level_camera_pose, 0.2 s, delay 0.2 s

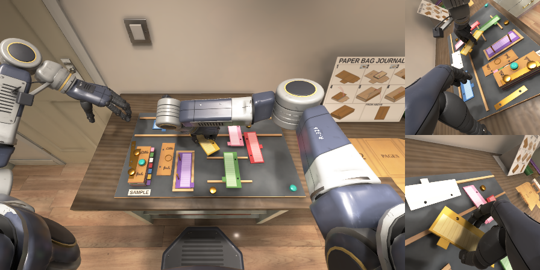R 7 516 360, 1 100 0, 86 -1 52, 50, tips 15 14 124, 23 79 125, 6 79 125, -10 40 59, -21 40 53. L -311 413 364, 0 100 0, -100 0 -9, 96, tips 15 12 123, 21 -106 124, 4 -106 125, -13 -107 122, -28 -104 102. Base. Head 0 54. Camera 1478, 0 81 58, 100 0 0
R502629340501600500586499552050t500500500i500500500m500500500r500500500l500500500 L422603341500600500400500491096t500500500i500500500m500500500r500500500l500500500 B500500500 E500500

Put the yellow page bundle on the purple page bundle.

R498624335501600500552500585035t500508499i500496500m500497499r500501499l500500499
